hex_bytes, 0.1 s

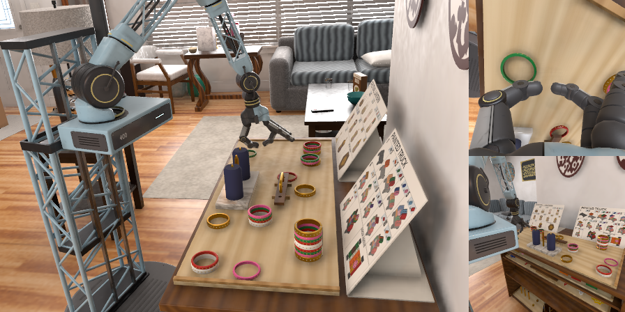R 60 670 1630, 14 99 2, 99 -14 7, 14, tips 0 -20 158, 30 124 158, 0 17 160, -30 124 157. Base. Camera 723, -3 40 92, 100 7 0

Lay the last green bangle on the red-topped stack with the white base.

82E7077F8807813872E78800800800800800800800800800800800800800800800
